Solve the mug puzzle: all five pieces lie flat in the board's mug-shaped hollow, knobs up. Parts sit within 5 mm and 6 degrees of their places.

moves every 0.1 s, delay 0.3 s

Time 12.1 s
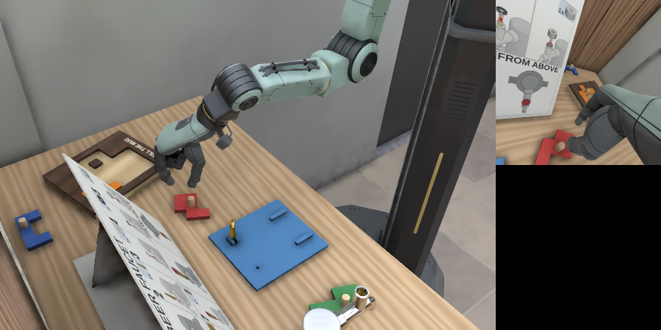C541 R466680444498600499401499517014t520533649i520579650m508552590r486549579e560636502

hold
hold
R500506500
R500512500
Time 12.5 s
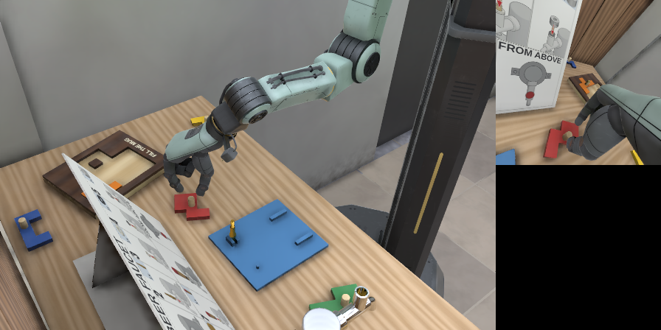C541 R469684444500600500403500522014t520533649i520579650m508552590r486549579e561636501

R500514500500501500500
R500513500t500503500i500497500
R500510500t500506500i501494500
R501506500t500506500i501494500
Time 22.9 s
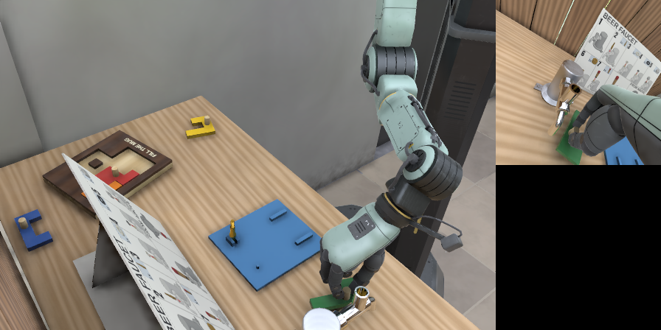C541 R545684379500600499404499471001t519541649i522569651m508552584r486549575e576631479

R459467530501508500500
R453479535501510500500m500501497r500501497
R451489537500511500500
R450495538500511500500
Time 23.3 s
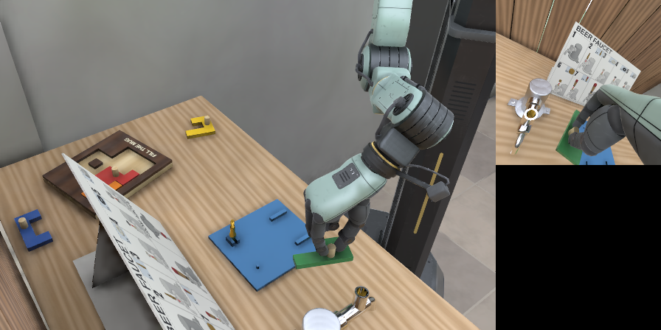C541 R534663388500600499402500479001t519540649i522569651m508552579r486550571e573631480

R449498538501511501500m500501499r500501499
R449500538501511501500
R450501537501511501500
R450500537501511501500
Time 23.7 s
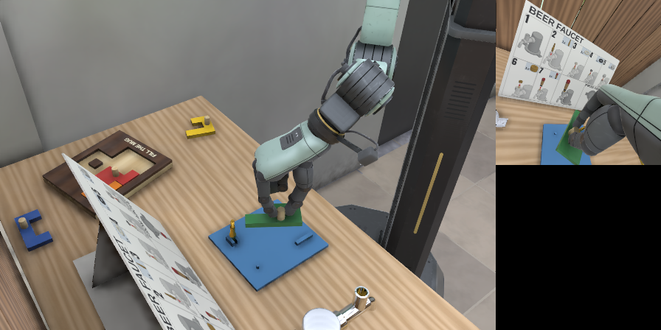C541 R512658404500600499400500495002t519540649i522569651m508553577r486550568e568633486

R449500538500511501500
R449500538500511501500
R449500538501511501500
R449500538501511501500
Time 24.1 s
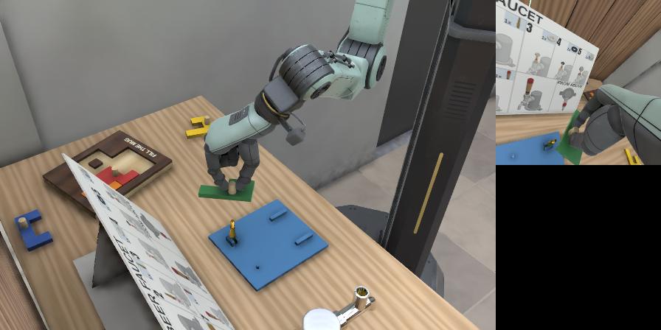C541 R490658421500600499401500511002t519540649i522569651m508554576r486551568e562634490

R449500538500511501500
R449500537500511501500
R449499538501511501500
R449500538501511501500t502510497
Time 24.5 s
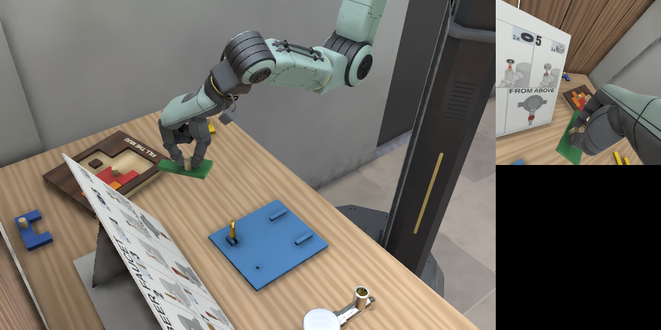C541 R468658439500600499404501528002t519540649i522569651m508554576r486551568e555633492

R449502537500511501500
R450505537500511501500
R452515536500510501500
R456526533501509501500
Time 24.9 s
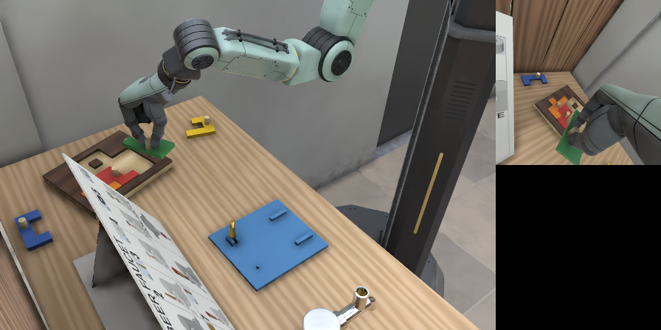C541 R446658455500600499410501543002t520541649i522569651m508554576r486551568e543629492

R468538523501507501500
R480546513500504501500
R492541506
R498527502500501502500
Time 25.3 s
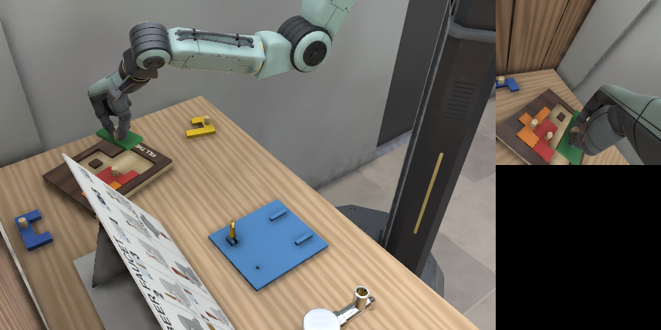C541 R426667471501600500417501556002t520541649i522569651m508554576r486551568e531624494

R500514500
hold
hold
hold
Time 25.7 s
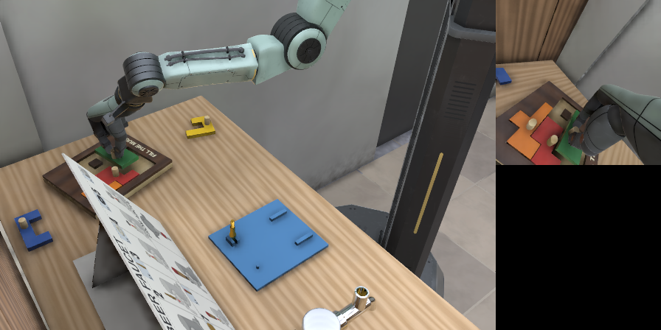C541 R422682473500600500419500558002t520541649i522569651m508554576r486551568e528623494

R500502500500499500500
R501504500501498500500
R501505501
R500505500
R500505500
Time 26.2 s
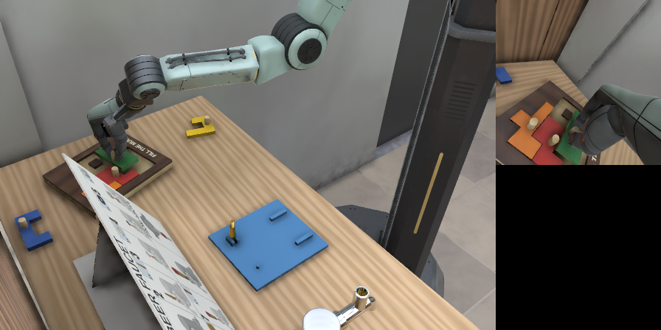C541 R422683473500600500418500558002t520541649i522569651m508554576r486551568e528623495

R500505500
R501504500
R501502499
R500501499
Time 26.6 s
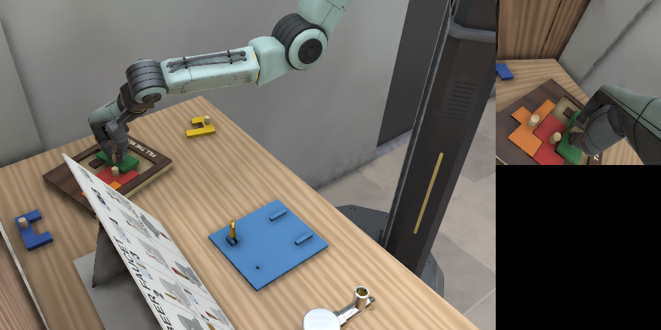C541 R422685473500600501418499557002t520541649i522569651m508554576r486551568e528623495

hold
hold
hold
R501501500t501505499i500495499
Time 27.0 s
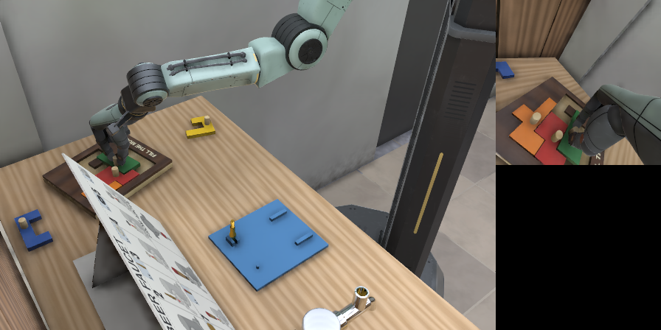C541 R423687473500600501418499557002t520541649i522569651m508554576r486551568e528623494

R501502500t499500500i500499500
Rt500499500i500501500
hold
Rt500499500i500501500
Ri500501500
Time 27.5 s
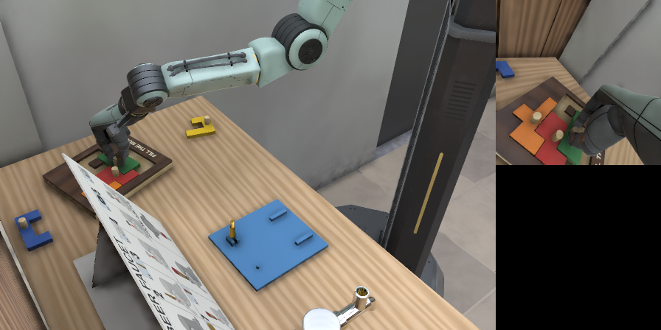C541 R423687473500600501418499557003t520540649i522570651m508554576r486551568e529623494

Rt500495499i499505499m500500501r500500501
Rt500494500i499508499m500501504r500498505
Rm500498508r500499506
R500499501t500499500i499503500m500496507r500499507
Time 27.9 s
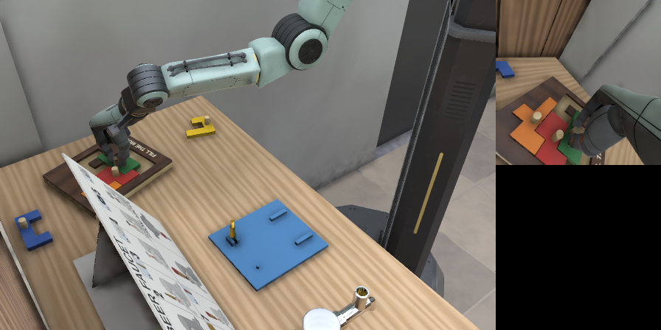C541 R423687473500600501418499557006t519538649i522572651m508554576r486551568e529623494

R500489501m500499507r500499506
R502478502500498500500m499500506r500499505
R510479509500490500500m499501504r500499503
R519489518500481500500m500500503
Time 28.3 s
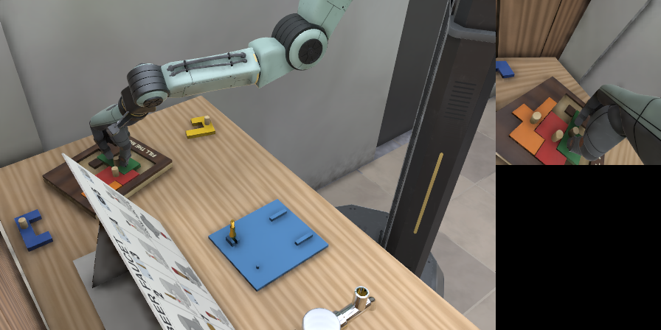C541 R423685473500600501418499557012t519534649i520579650m508551585r486549576e529623495

R523493523499477500500r500500501
R523494524499476500500t500499500i500501500
R523497524500475500500
R523500523500475500500
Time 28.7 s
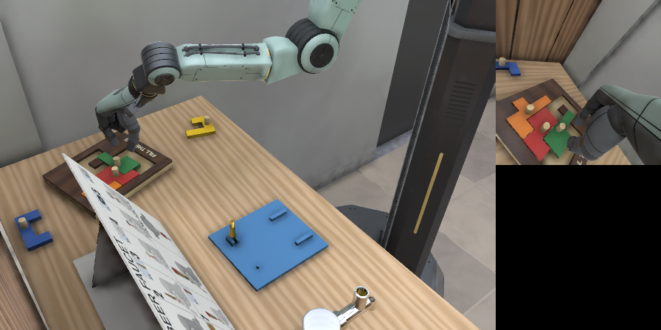C541 R428679478499600501408499539012t519534649i520579650m508552589r486548579e536628500

R524501523500475500500
R524500523500475500500
R523500524500476499500
R523501524500476499500
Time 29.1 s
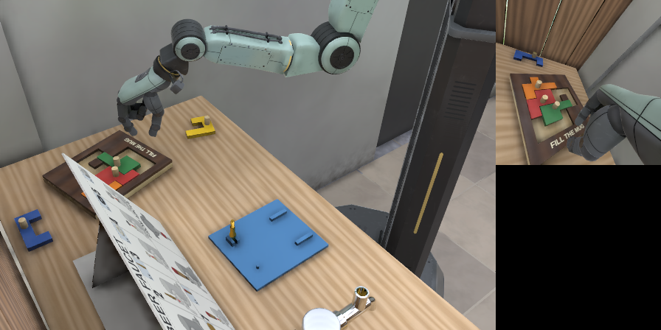C541 R439678489499600500400499502014t519533649i520579650m508552590r486549580e551635510

R524502523500475499500
R524501523500474499500
R525500525501474499500
R525500526501473499500
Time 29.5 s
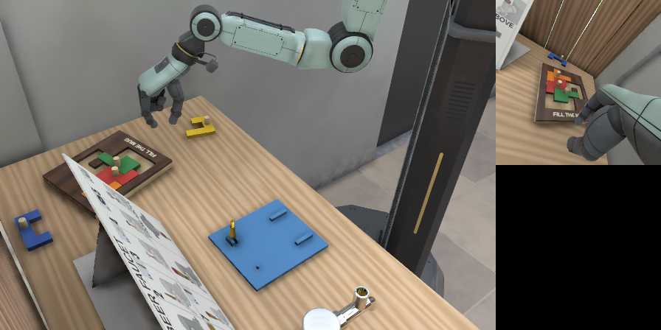C541 R450678499499600500406499465014t519533649i520580650m508552590r486549580e561637516

R526502526500472499500
R528505528500470499500
R529508530501468499500
R523512524501475498500
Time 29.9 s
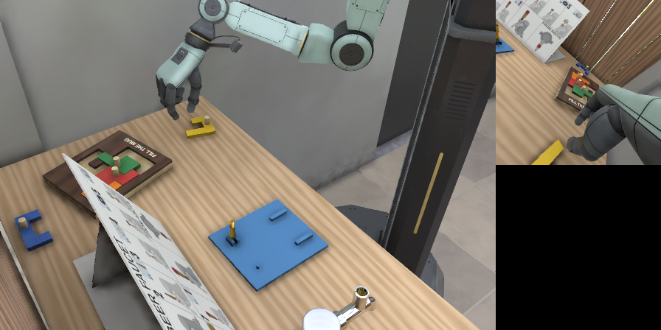C541 R461678510499600500429499430014t519533649i520580650m508552590r486549580e563637519

R513516514500486498500
R505513505
R501505501501499499500
hold
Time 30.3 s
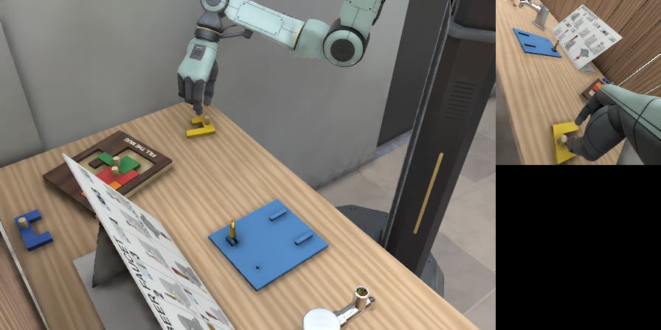C541 R472682521498600499462499408014t519533649i520580650m508552590r486549580e560637522

hold
R500506500500500499500
R501512500
R501514500
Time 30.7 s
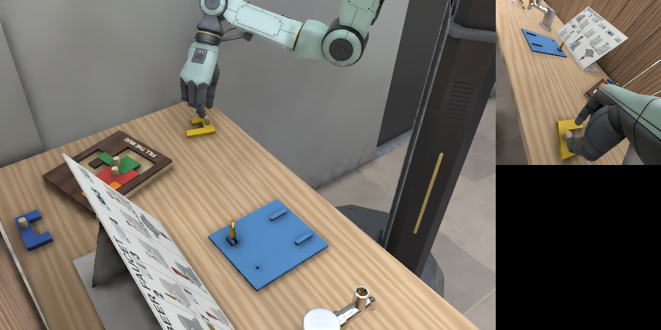C541 R473684521499600500464499407014t519533649i520580650m508552590r486549580e560636523

R500514500t500502500i500498500
R500510500t500505500i500495500
R500506500i500494500
R500503500t500504500i501494500
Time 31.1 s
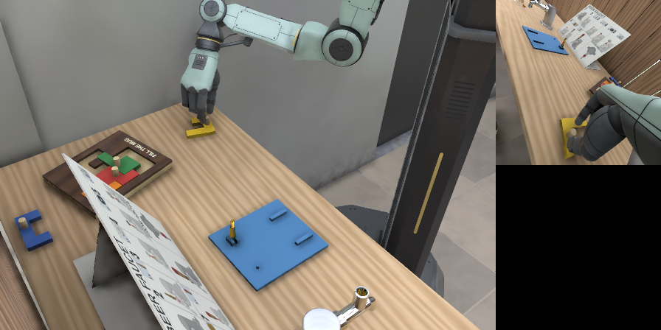C541 R473689521500600500464500407014t519533649i520580650m508552590r486549580e560636523

Rt500504500i501494500
Rt500504500i501494500
Rt500504500i501494500
Rt500502499i500497499
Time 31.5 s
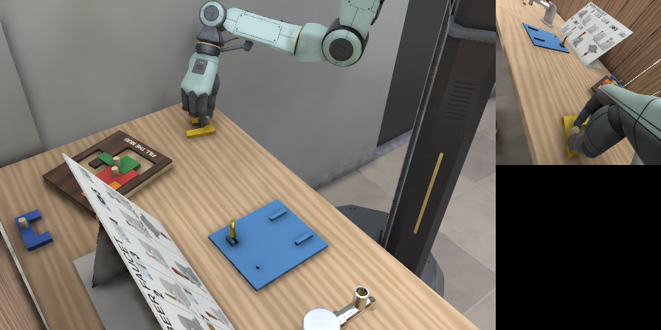C541 R473692521500600500464500407004t520539649i521572650m508552590r486549580e560636523

Rt501506498i501494497m500500497r500500498
R500499500t501508497i501492496m500499496r500500496
R500489500i501492497
R501477501t500508498i501491498m500500496r500500497
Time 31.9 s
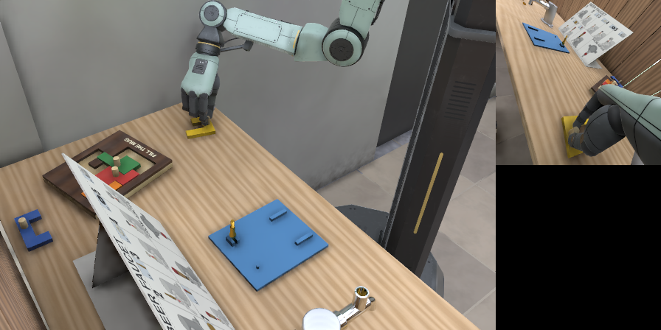C541 R473692521500600500464500407003t520539649i521570651m508552590r486549580e560636523

R505463505500503499500m500500496r500500497
R510454510500507499500t501508498m500500496r500500497
R521456520500513500500m500500496r500501497
R531464529500519500500m500500496r500501497
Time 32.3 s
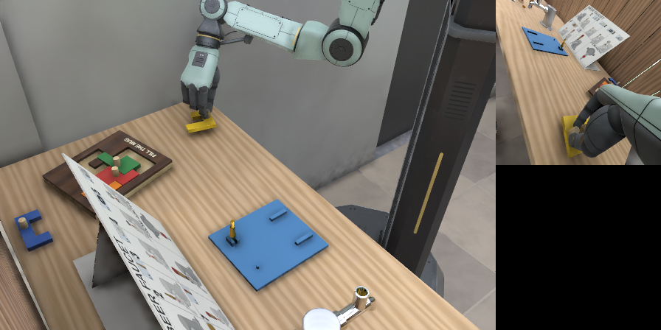C541 R474682522500600500462500407001t519540648i521569650m508552584r486549575e560637523

R538476536500524499500
R541486539500527499500m500501497r500501497
R541494539500527499500
R540499538500526499500
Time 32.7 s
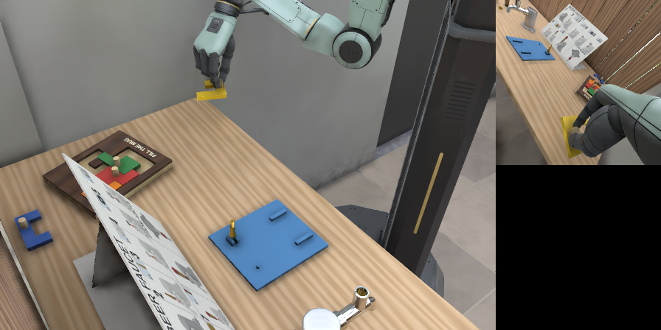C541 R484667532499600500443499418001t519540648i521569650m508552580r486550571e567637521

R540501537501525499500m500501498r500501498
R539502536501524498500
R538501536501524498500
R538501536501525499500
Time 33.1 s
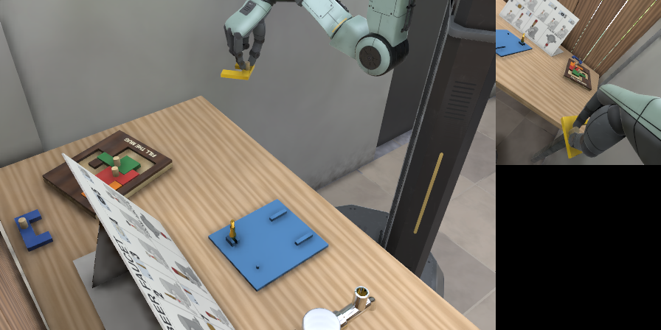C541 R502664549499600499415498447002t519540648i521569650m508553577r486551569e580638513

R538501536501525499500
R538501536501524498500
R535501533501522498500
R526501525501517499500
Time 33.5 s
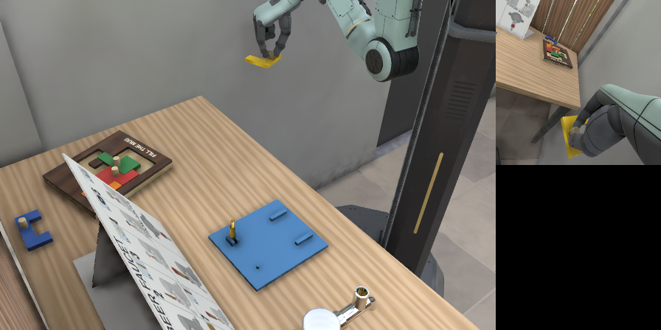C541 R519664564499600499402499482002t519540648i521569650m508554576r486551567e583637504

R516501515501511499500
R507501507
R502500502
hold
